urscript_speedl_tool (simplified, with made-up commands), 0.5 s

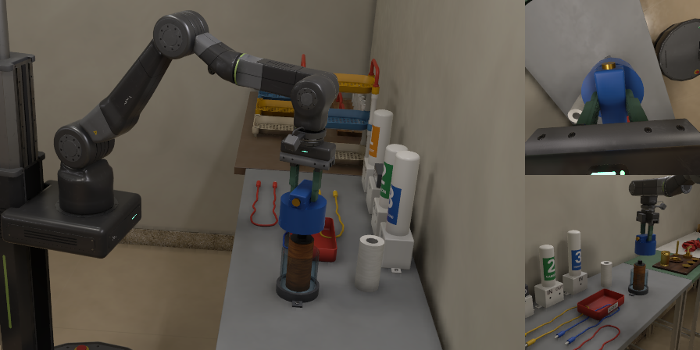R 128 632 1447, 0 100 0, -92 0 39, 38. Camera 1743, 2 38 92, 100 -6 0

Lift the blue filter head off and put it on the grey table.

speedl(in_tool([0.125, -0.028, 0.101, -0.01, 0.00, 0.72]), a=5)
rq_move(191)
